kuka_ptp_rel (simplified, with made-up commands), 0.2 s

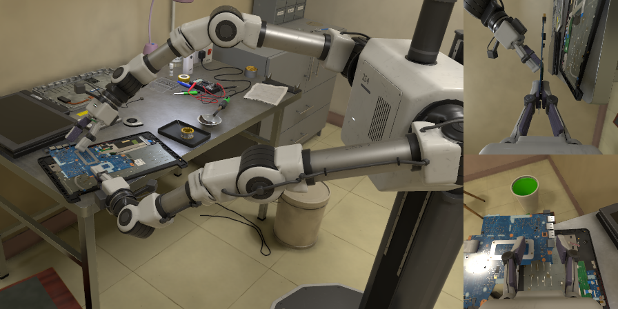R joints 104 8 52 67 -29 88, 839 -246 874, 62 39 -68, 49 -87 -5, 57. L joints 77 -15 27 120 -57 -51, 772 -120 855, 48 -88 2, 1 -2 -100, 3. Torso joints 631. Camera 642 886 1511, -18 -85 -50, -98 15 10

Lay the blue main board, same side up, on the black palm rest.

R: PTP_REL {A1 -0.66, A2 -0.03, A3 -0.68, A4 0.08, A5 -0.06, A6 0.00}
L: GRIP(0.4)
